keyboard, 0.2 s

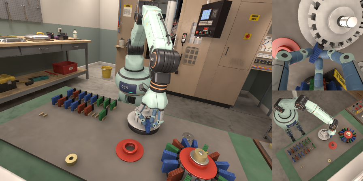R 92 328 446, -3 100 4, 100 3 8, 15, tips 0 -20 145, 10 9 144, -10 10 145. Base. Camera 1208, 5 40 92, 99 -11 0

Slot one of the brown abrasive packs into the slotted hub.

> r2 z7 index 3 0 1 middle -2 0 1
